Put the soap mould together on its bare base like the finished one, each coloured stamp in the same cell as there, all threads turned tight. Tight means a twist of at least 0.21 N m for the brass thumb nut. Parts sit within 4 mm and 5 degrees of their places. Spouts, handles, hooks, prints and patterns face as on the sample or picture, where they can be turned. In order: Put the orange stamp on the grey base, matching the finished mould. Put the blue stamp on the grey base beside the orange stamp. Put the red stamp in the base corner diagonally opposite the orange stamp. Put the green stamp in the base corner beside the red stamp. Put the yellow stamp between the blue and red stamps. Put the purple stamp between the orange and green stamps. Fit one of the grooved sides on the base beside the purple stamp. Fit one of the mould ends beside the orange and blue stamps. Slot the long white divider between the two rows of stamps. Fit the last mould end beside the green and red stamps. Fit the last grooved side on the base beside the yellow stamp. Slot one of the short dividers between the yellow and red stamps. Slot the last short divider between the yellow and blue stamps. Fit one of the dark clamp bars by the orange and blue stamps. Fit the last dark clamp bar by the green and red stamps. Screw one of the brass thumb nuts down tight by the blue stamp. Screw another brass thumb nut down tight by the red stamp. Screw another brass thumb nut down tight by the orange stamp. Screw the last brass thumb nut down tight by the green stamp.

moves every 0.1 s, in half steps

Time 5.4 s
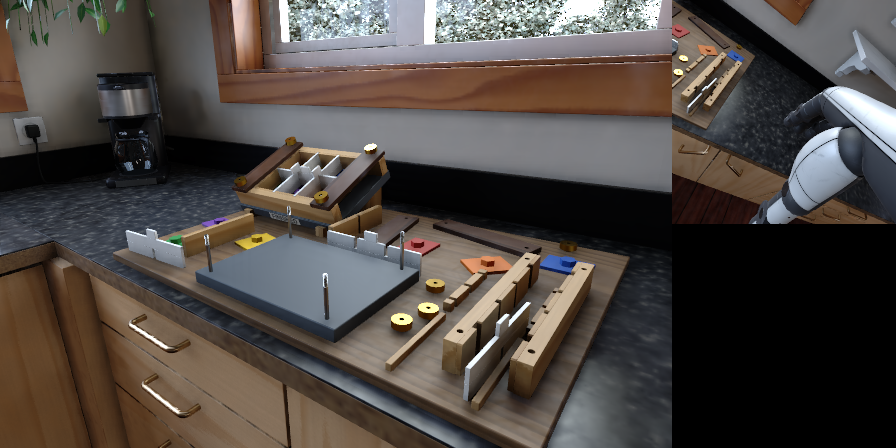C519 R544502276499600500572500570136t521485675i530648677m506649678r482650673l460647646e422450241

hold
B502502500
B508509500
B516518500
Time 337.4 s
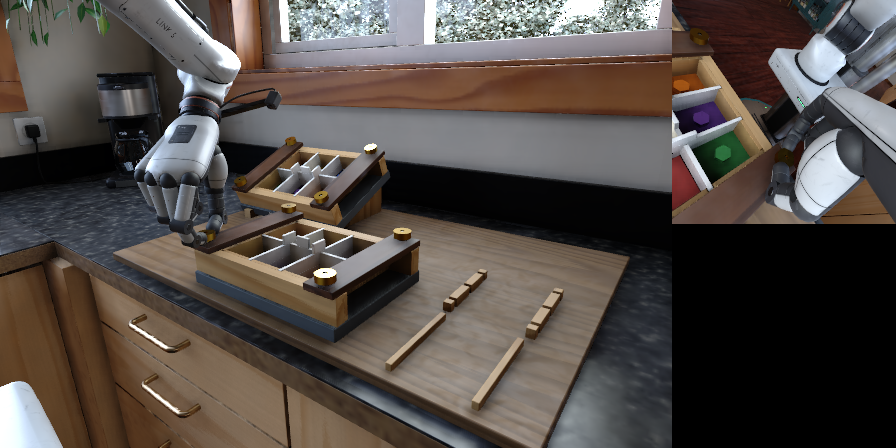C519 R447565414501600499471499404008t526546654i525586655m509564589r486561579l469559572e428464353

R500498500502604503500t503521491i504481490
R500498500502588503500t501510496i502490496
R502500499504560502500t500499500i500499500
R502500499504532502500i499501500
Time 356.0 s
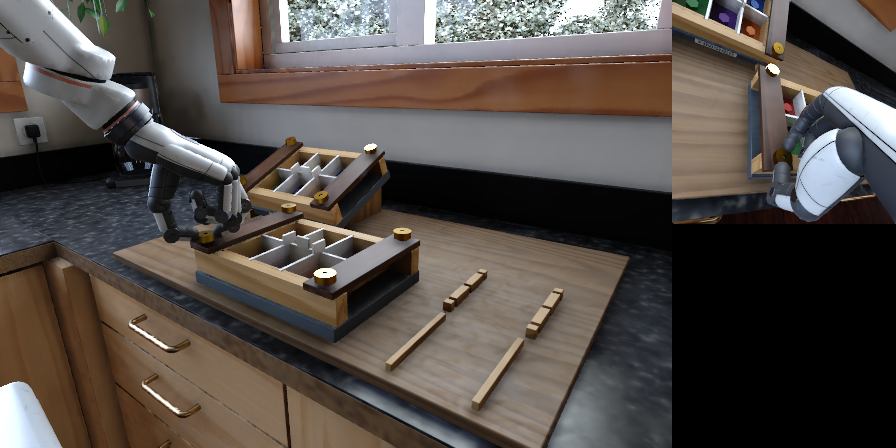C519 R448565413499600500595501531007t524546654i525587656m509562599r486557589l470557580e418449307

R497498499499602498500t503521490m500500496r500500496l500501497
R497500499497606499500m500500496r499501496l500501497
R499500498498604501500
R499500498498604501500m500500496r500501496l500501497
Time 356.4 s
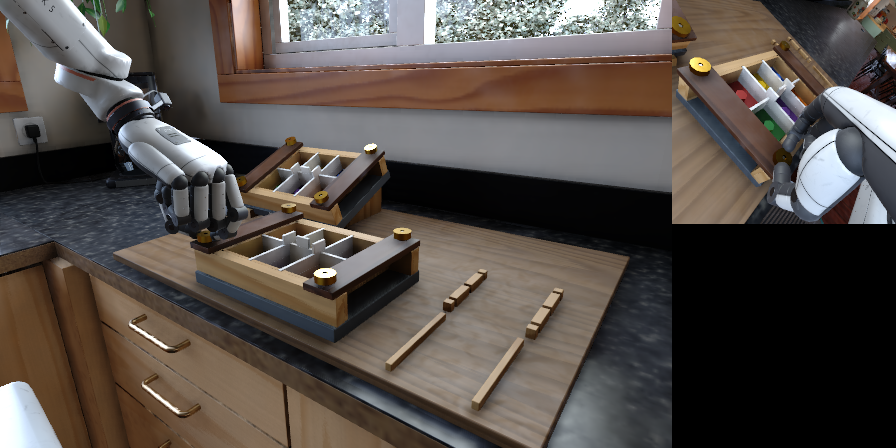C519 R447565413500600500590500456007t524546654i525587657m509562594r486558584l470558576e417453330

R499500498498606501500t503522489m500500496r500501496l500501497
R500500500498604501500
R500500500498606501500m500501497r499502498l500501498
R500500500499606503500
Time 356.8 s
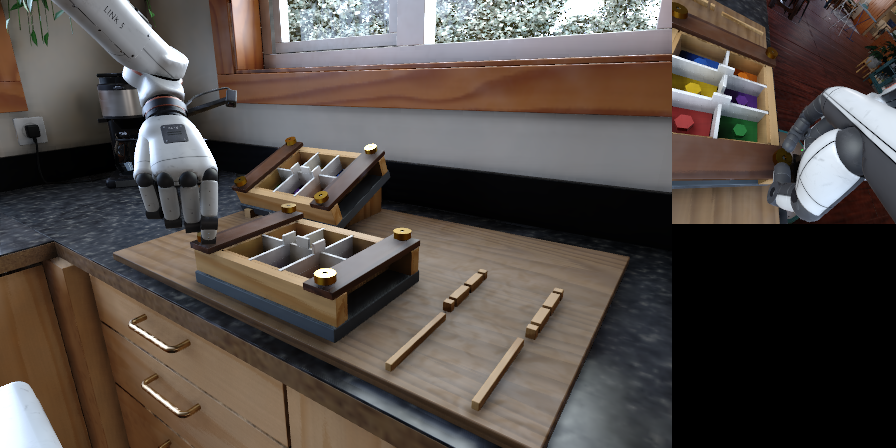C519 R446565413501600500532500405007t524546654i525587657m509563590r486559580l469559573e422460348

R502500499501606502500
R502500499501606502500t504522489m500501500r500502499
R502500499501606502500
R502500499501602502500t503517492i503484491
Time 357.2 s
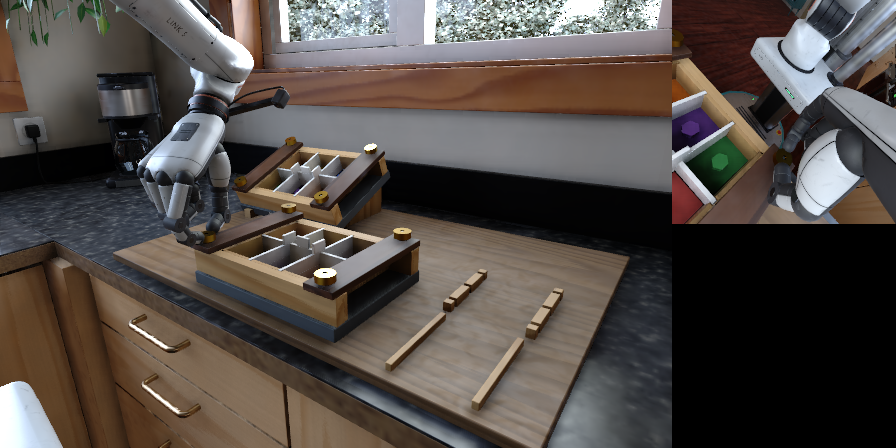C519 R446565414501600499455500411008t523546654i525587657m509564589r486561579l469560572e431464353

R502500496502578503500t501506498i501494498r500499500
R502500496502550503500t500499500i500501500m500499500
R501500497501522502500t500499500
R501498497501508502500t501498500i500502500
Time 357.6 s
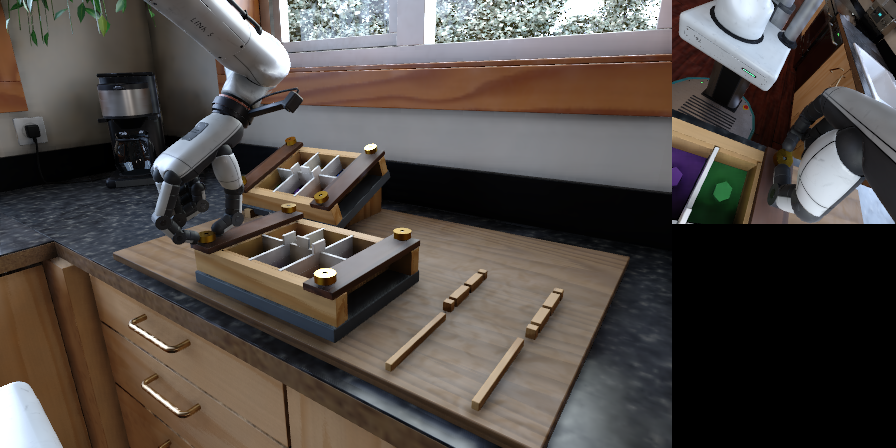C519 R447565414500600498423499436010t523544654i525588657m509563589r486560579l469560572e435463350

Rt501498500i500502500
Rt501497500i500503500
R501500497503496501500t500497500
R499500498503484501500t500499500m500500502r500499502l500499502
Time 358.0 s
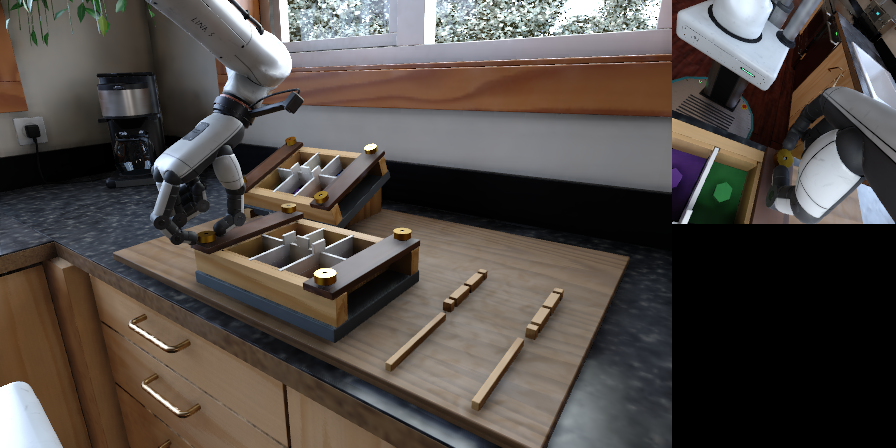C519 R447565414500600499423499436014t523542654i525591657m509563589r486560579l469560572e435463349

R498498497500466500500m500499508r500496504
R500498496499436498500t501500500m500498510r500498509l501497507
R500498496500408500500m500498510r500499507l502496506
R497498495499396498500m499500508r500500505l501498507
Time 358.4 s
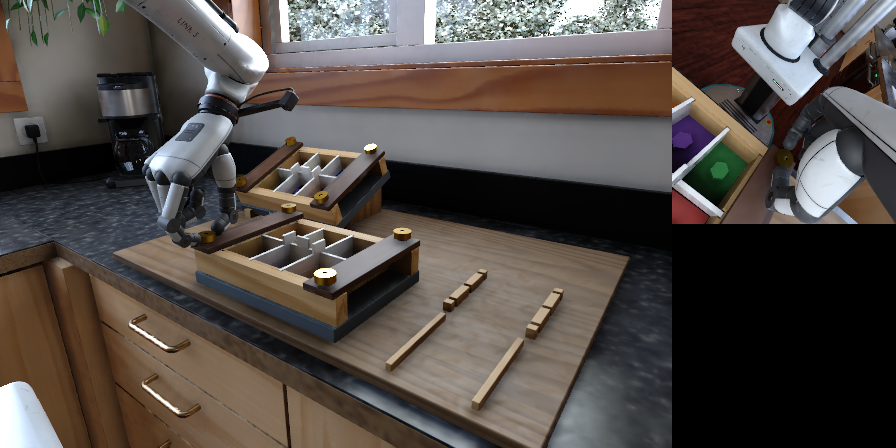C519 R447565414499600500458500409014t524541654i525592657m509561599r486557587l469556578e431464352

R499498494499394498500m499501506r500500503l501499506
R499498494499394498500r500500503l500501504
R501498494498394497500r500500503l500500503
R502496496500396496500r500500503
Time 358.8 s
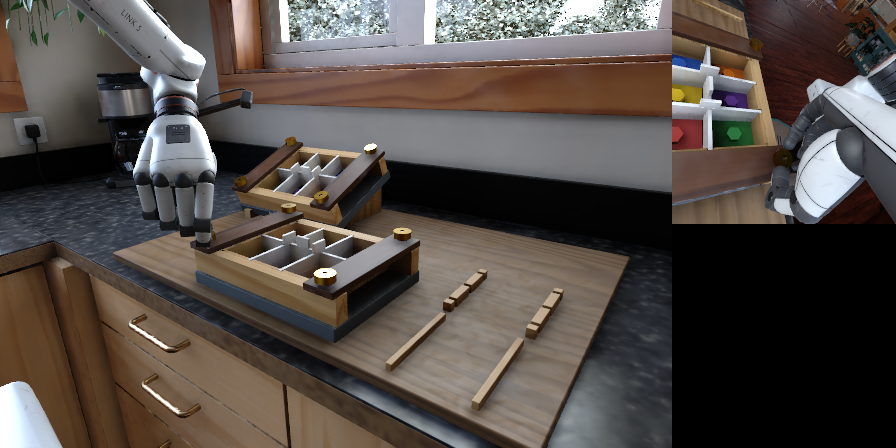C519 R447565413499600500535500406015t524541654i525592657m508562605r486557591l469556584e422460347

R502496496501392497500
R501496494501392497500l501500500
R501498494501394497500
R501498497501396497500
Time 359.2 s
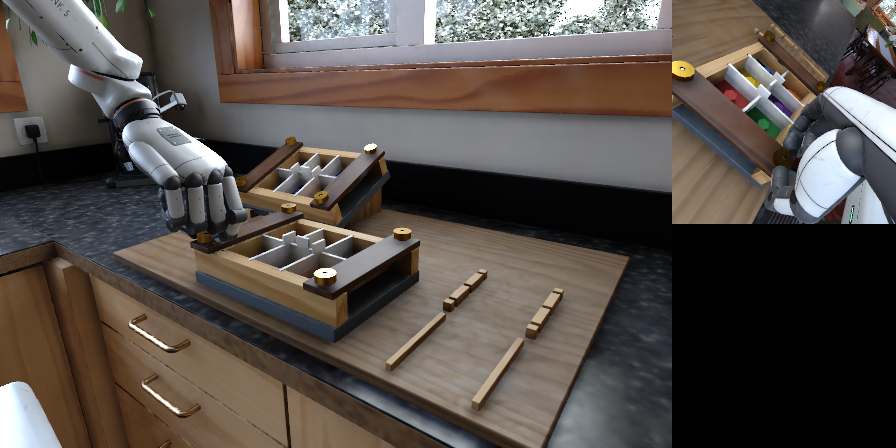C519 R447565413499600499591500459015t524541654i525592657m508562605r486557593l470556585e417453330

R502496499502396499500
R503496498502398499500
R502498496502400499500
R501498497503412501500
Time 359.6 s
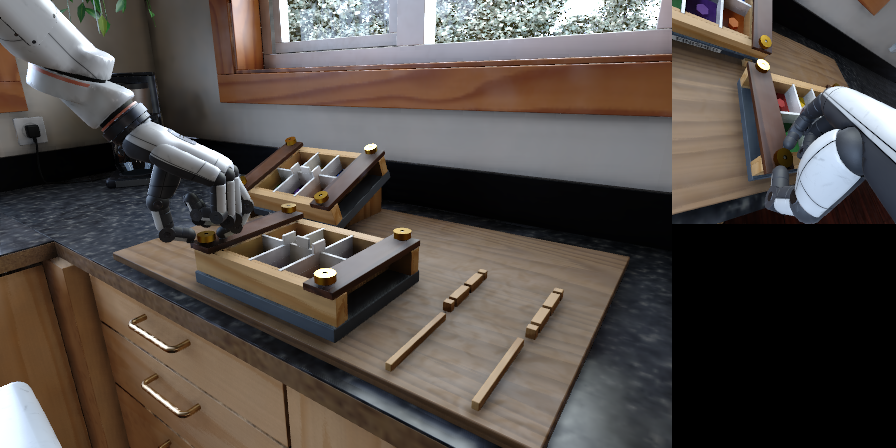C519 R448565413500600498594501535015t524541654i525592657m508562605r486557593l470556585e418449307

R502496496503424501500
R503496498503432501500t500502500i500497499
R502496499503452501500t500505500i500494499
R502496499503476501500
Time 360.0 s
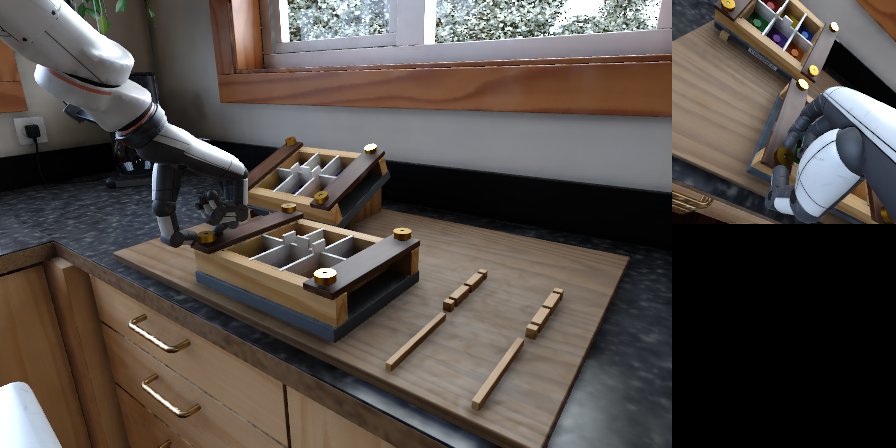C519 R448565413500600498566501575012t524543654i525591657m508562605r486557593l470556585e416450296

R502498499503494501500i500500499
R501498497503510501500t500497500i500499499
R499498498502534499500t501505497i502491496m500500499r500500499l500500498
R499498498500558500500t502514494i503483493m500500495r500500496l500500496
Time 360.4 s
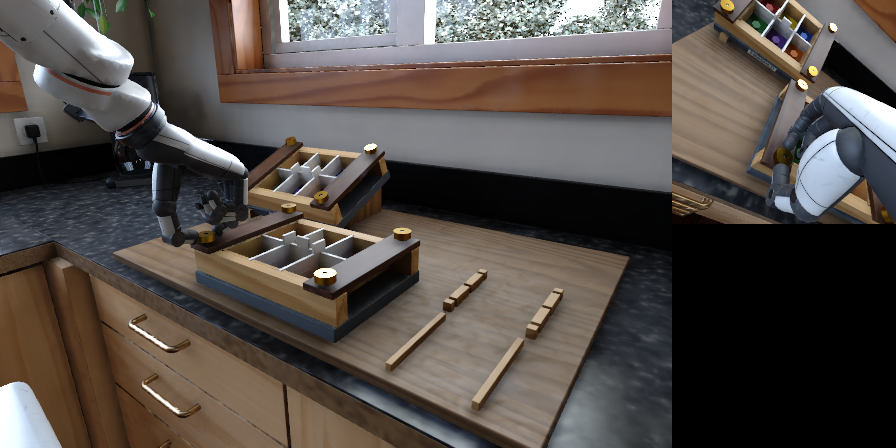C519 R448565413500600499572501569010t524544654i525590656m508562605r486557593l470556584e416450297

R499500498500570500500t503522490i505477488l501500496
R498500497500582500500m500500495r500500496l501501496
R498500497500594500500t503521491i503477488m501500496r500500496l501501496
R497500502499602498500m501500496r500500496
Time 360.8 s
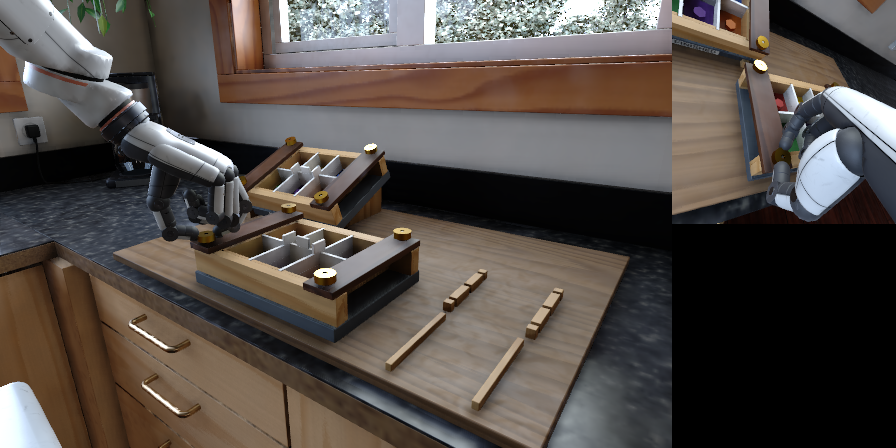C519 R448565412499600501599500516007t525547654i530587656m509562598r486557588l470557579e417449311

R497500502497604499500m500500496r500501496l500501497
R498502501498606501500t503521490m500500496r499501496l500501497
R500502500498604501500m500500496r499501496l500501497
R500502500498606501500m500500496r499501497l500501497
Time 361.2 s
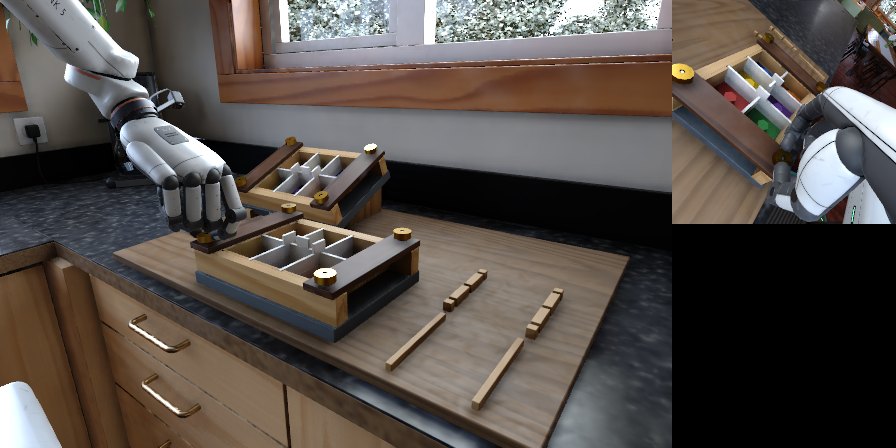C519 R447564413501600501582500443007t524547654i528587657m509562593r486558583l470558575e417454334

R500502500499606503500
R500502500499604503500m500501497r500502498l500501498
R500502500499608503500
R502502499499606503500
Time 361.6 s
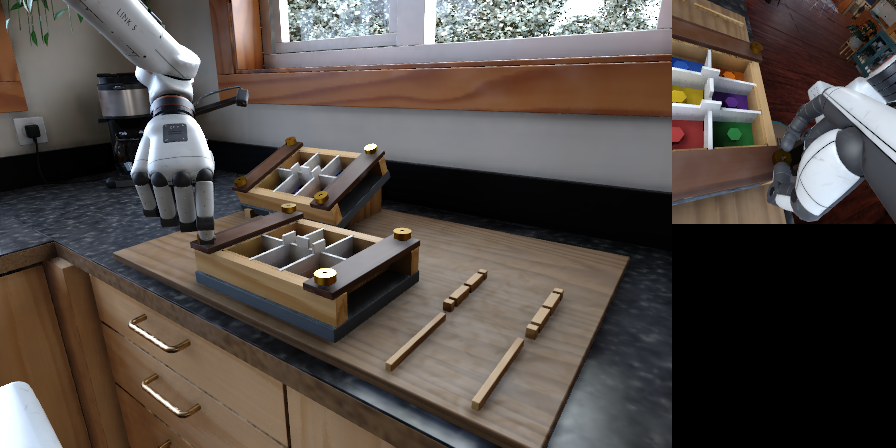C519 R446564413501600500517500401007t524547654i528587657m509563589r486559580l469559573e423462350

R502502499499608503500t504521489m500501499r499502499
R502502499501604502500
R503502498502602503500t504519491i501481489m500501500
R503500498502584503500t501508497i500492496r501500500
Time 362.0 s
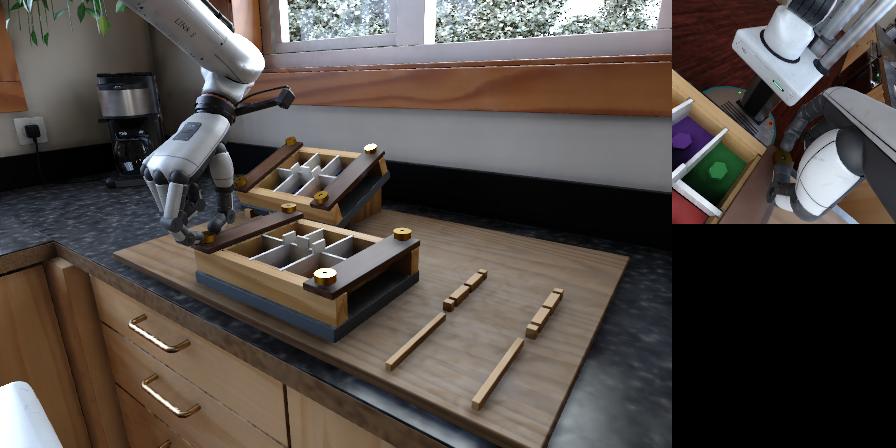C519 R446564414501600499442500419008t524546654i527587657m509564589r485561580l469559572e432464352

R502500496502556503500t500500501i501500500m500499500r501499500
R501500497501528502500t500499500i501501500m500499500
R501500497501510502500t501498500i501502500
Rt501498500i500502500
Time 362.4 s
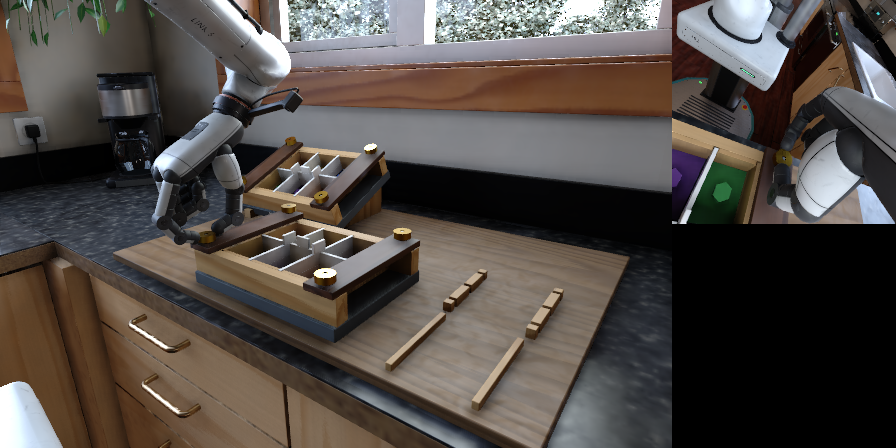C519 R447565414500600498423499437010t523545654i528588657m509563589r486560580l469559572e435463350

Rt500497500i500503500
Rt500497500i500503500
hold
Rt501500501i499501500m500499506r500498503l500499502
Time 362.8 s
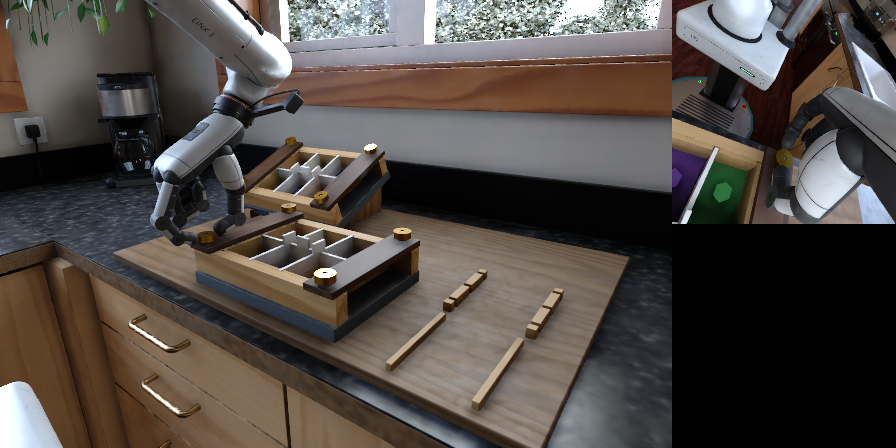C519 R447565414500600499423499437015t524541654i528592657m509563589r486560580l469559572e435463350

R500498496502488499500i498500500m500499508r500498509l501497508
R501498494502470499500i497500499m500501510l500499506
R500498496500444500500t500499500m500500509r499499505l500499503
R500500496500420500500t500499500m500500508r499500503l501498504
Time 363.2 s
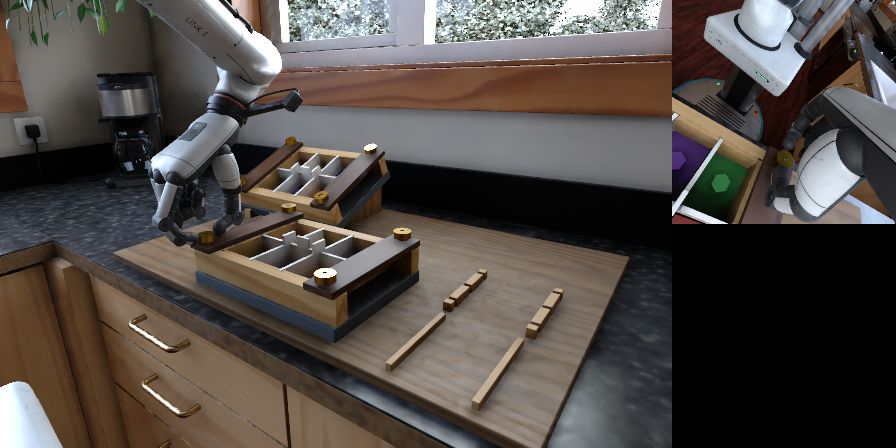C519 R447565414500600500439500421014t525542655i525592656m509563600r486557588l469557579e433464351

R498500497499408498500r500500503l501498505
R498498497499404498500r500500503l501499505
R500498496499404498500m500500501r500500503
R501498494498402497500r500500503
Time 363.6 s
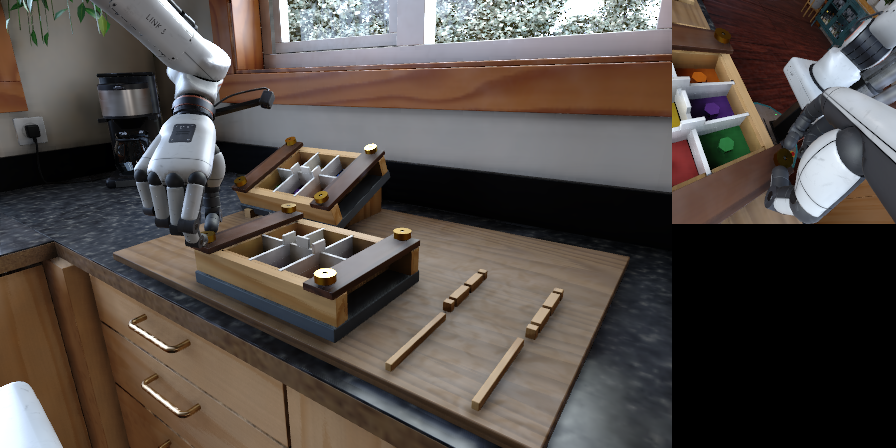C519 R447565414499600501505501400015t525541655i525592656m509562605r486557592l470555584e425462351

R500498496498402497500l500500501
R500496496499402498500
R501496494501404497500
R502496496501404497500
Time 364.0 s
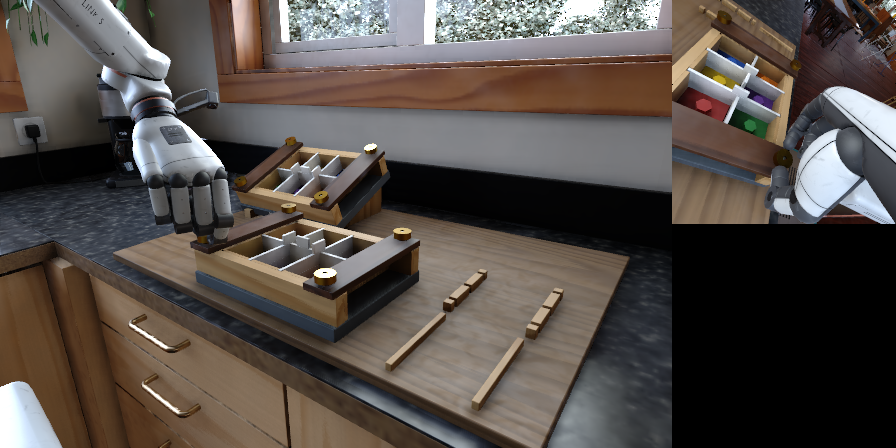C519 R447565413499600500570500429015t525541655i525592656m509562605r486557594l469555585e418456339

R501498497501404497500
R501498497502404499500
R502498496502404499500
R502496496502404499500
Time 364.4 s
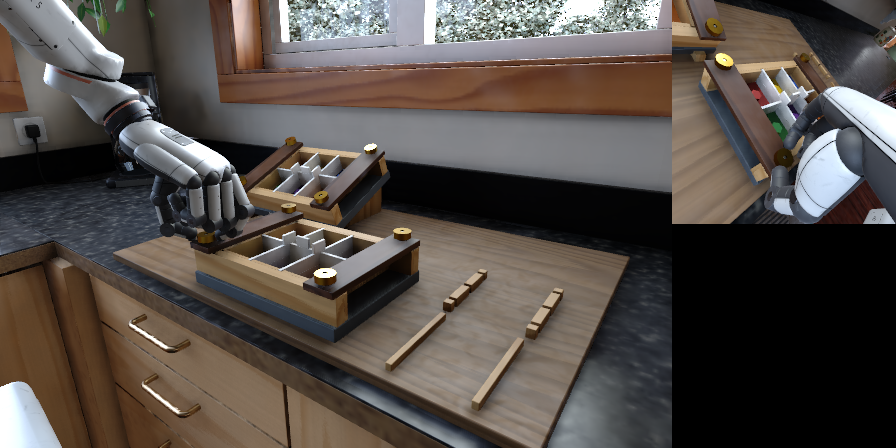C519 R447565413499600499600501494015t525541655i525592656m509562605r486557594l469555585e417450320

R501496497502404499500
R502498499503406501500t500502500i500499500
R502498496503432501500t500505500i500495501
R502496496504464500500
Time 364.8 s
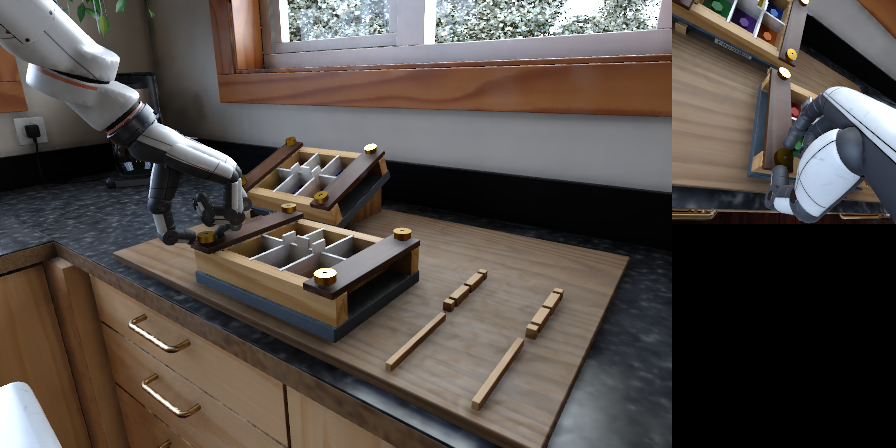C519 R448565413500600498584501555013t525543655i525591657m509562605r486557594l469555585e417449301

R500496500504492500500t500504500i499500500
R500498500503510501500t500499499i501497498
R499500498500542500500t501508496i502488494m500500498r500500497l501500498
R499500498500576500500t502517491i504480490m500499495r500500496l501501496
